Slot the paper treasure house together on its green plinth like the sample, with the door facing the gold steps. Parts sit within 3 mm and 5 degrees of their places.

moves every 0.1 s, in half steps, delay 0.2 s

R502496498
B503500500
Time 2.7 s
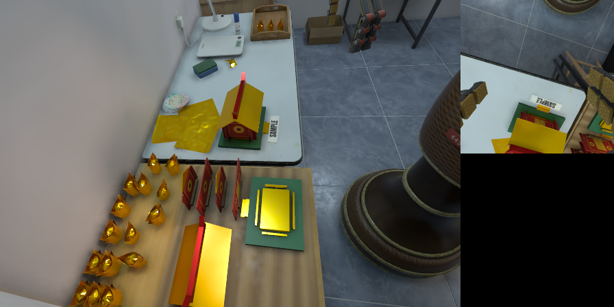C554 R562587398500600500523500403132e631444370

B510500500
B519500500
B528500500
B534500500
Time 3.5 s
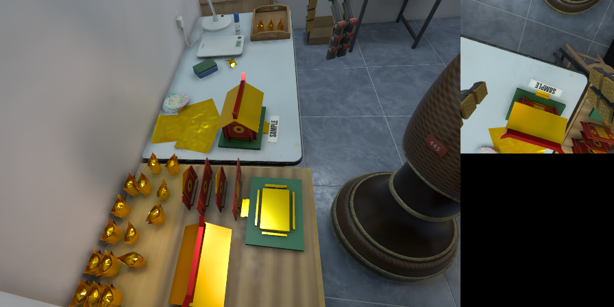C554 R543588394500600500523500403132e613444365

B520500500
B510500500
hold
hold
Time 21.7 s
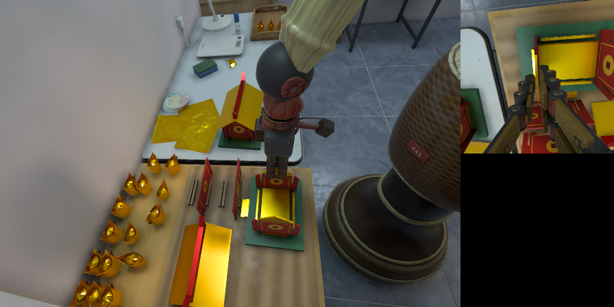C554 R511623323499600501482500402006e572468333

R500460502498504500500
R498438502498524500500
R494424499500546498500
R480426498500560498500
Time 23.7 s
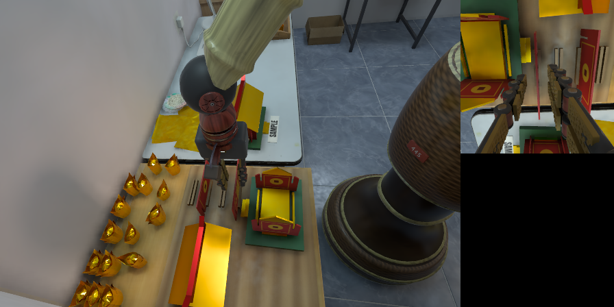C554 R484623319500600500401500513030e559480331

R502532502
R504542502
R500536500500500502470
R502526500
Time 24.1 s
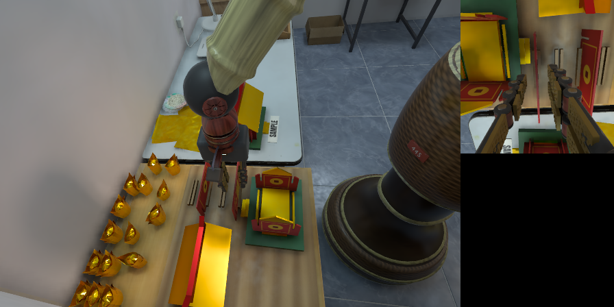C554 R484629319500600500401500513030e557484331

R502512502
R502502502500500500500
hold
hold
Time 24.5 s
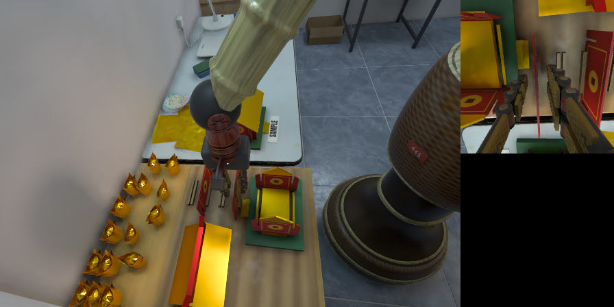C554 R484633319499600500401499513021e556486331

R502498502
hold
hold
R502480502
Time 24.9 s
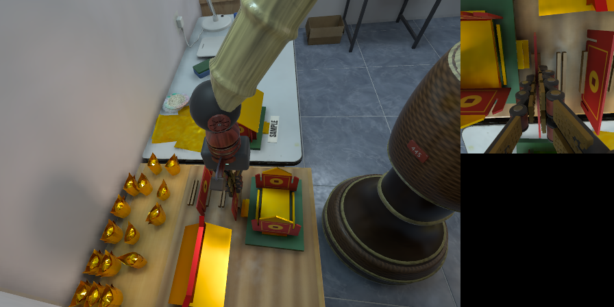C554 R484633319499600501401499512002e556486331

R502460502
R500428500500494500500
R502412500500486500500
R502414500500462500500
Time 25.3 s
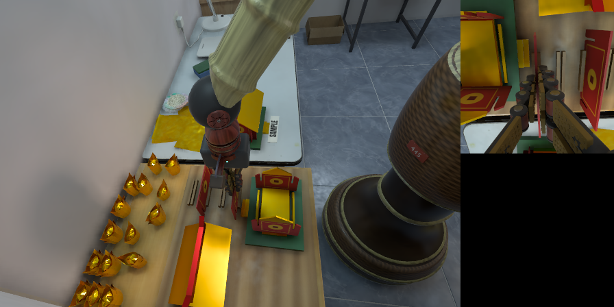C554 R484626319499600500401499511002e559481331

R504432500500438498500
R504446500500426498500
R502452500500424500500
R504452500500422500500
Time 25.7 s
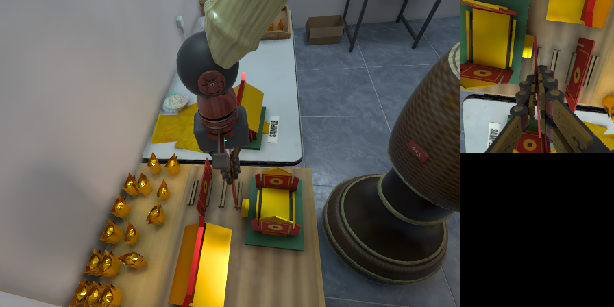C554 R484612319499600500402499480002e564473332

R506452501500422500500
R506452501502422500500
R508454501502422498500
R508454499500422498500
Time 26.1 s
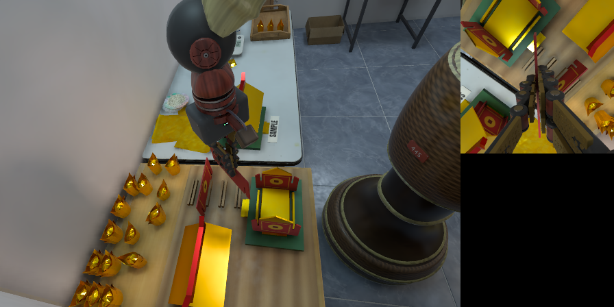C554 R485603318499600500428499431002e569468333

R512456497500424498500
R514456498500424500500
R517456496500422500500
R525466493500422500500
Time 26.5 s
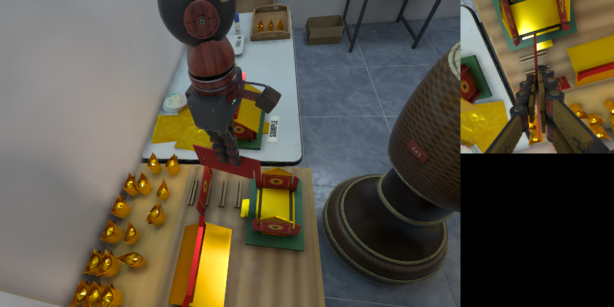C554 R487594318499600500476500403002e573463333

R531476490500422500500
R536496488500422500500
R534512488500422498500
R527528491500422498500
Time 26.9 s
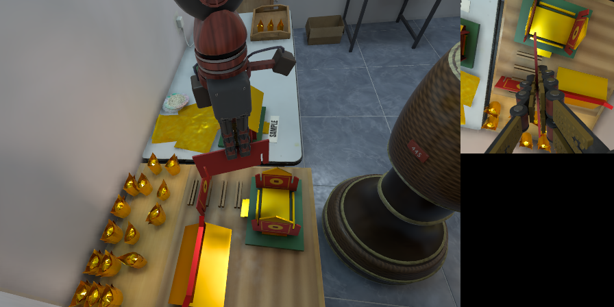C554 R492588316499600500532500405002e578459333

R519534494500422500500
R514540498500424500500
R512540499500424500500
R508546501500428500500
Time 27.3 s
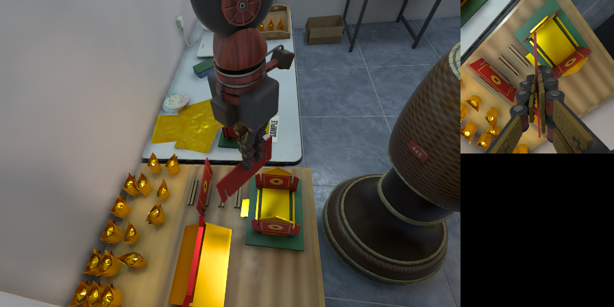C554 R497595313500600500578500437002e577461331

R506550501500436502500
R504542500498460502500
R504526502498482502500
R504510502500494500500
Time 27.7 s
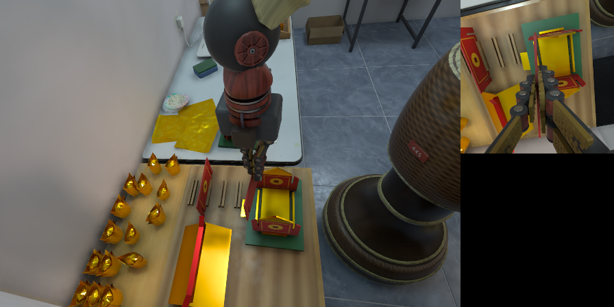C554 R498606313500600500598500482002e574465330

R504502502
hold
hold
R502504504
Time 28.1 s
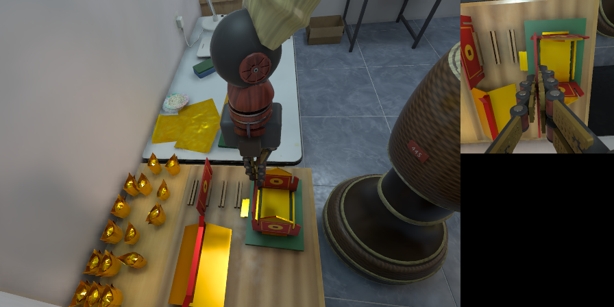C554 R498608313500600500599500485002e573466330

R501510506498498500500
R501520506
R502522504
R502526502
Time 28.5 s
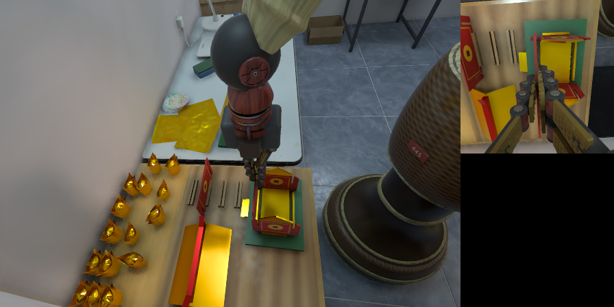C554 R498611313500600499599499486002e572467330

R504524500
R506524501
R506522501
R506520503
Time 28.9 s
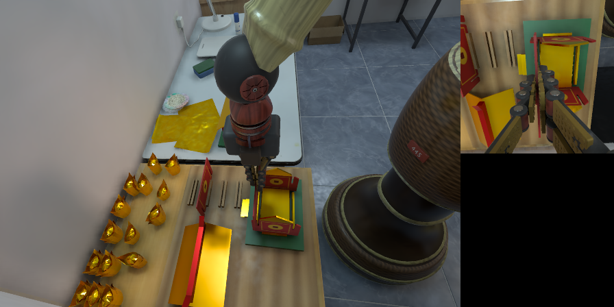C554 R499617313500600499599500486002e569471329

R506518503
R506518503
R504518500
R502520500
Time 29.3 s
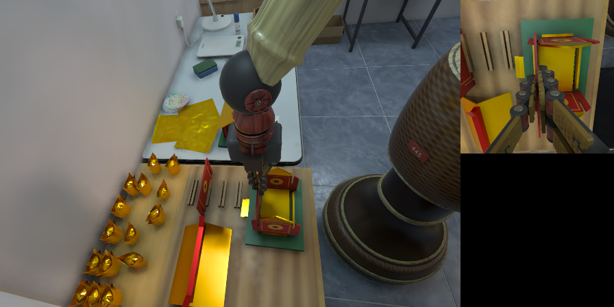C554 R499621313500600499599500486002e568473329

R500520500
R500518502500502502500
R500516502
R502516502
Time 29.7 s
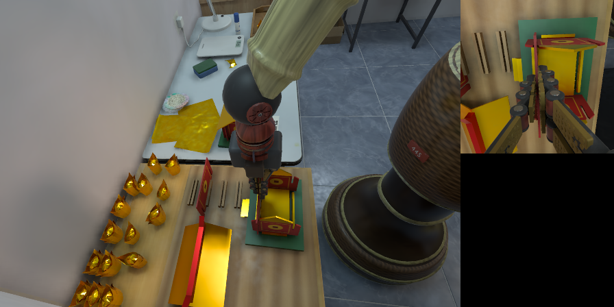C554 R499627313500600499599500485002e565476328

R502514502
R502510502
R502504502
R502500502
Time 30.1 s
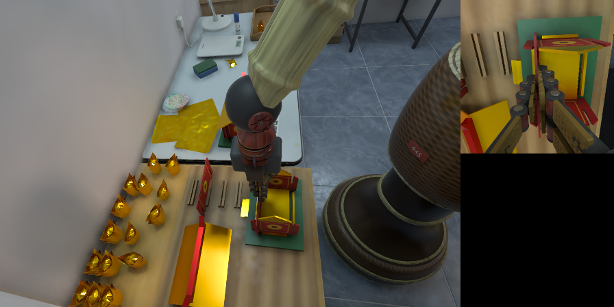C554 R499630313500600499599500485002e564478328

hold
R502500502
hold
R502500502500500500524
hold
R502498502
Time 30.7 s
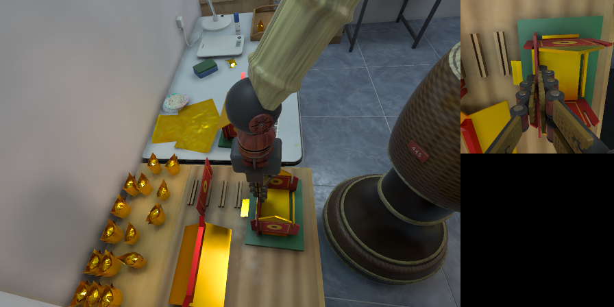C554 R499630313500600500599500485002e564478328

R502496502
hold
R504492502
R504490502
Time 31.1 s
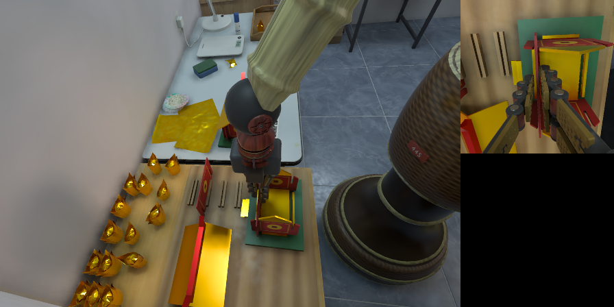C554 R499630313500600500599500485021e564478328

R502478502
R500462502
R500446502
R498440504
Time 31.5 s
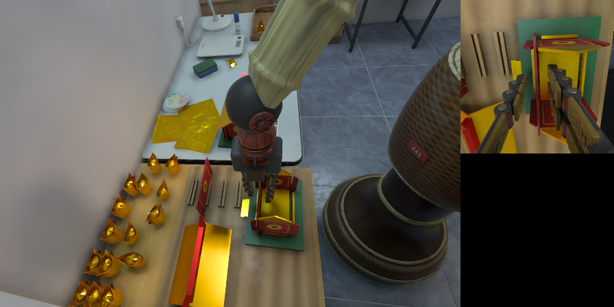C554 R499627313500600500599500485030e566476328

R476446511
R453464521
R420484533
R396496542500498500500
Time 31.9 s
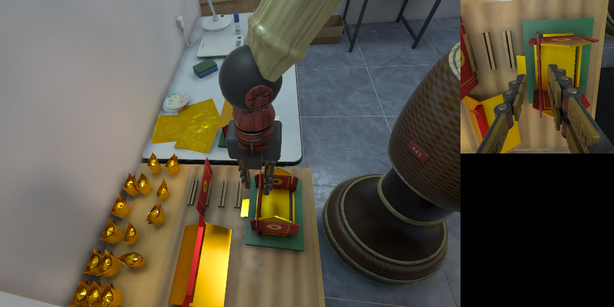C554 R496616314499600500599501485030e567472330

R388504545500496500500
R394510544
R415520536500498502500
R438526527
